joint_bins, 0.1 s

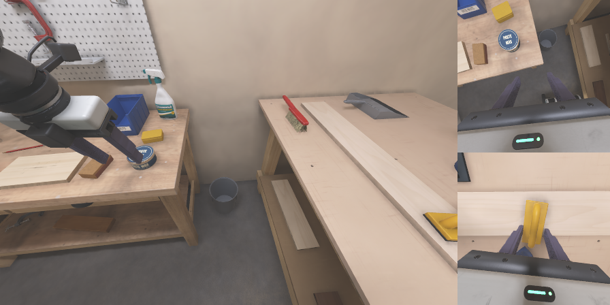R joints 70 100 -64 87 93 -97 -99, 305 -632 1021, -1 -1 -100, 100 -5 -1, 56. L joints 100 64 -72 127 94 -101 63, 406 259 1113, 31 0 -95, 0 -100 0, 74. Torso joints 400. Base. Head 0 44. Camera 152 0 1373, 72 0 -69, 0 -100 0

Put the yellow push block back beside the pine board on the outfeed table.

131 126 137 128 126 116 130 112 128 128 128 128 128 128 128 147 128 128 128 128 128 128
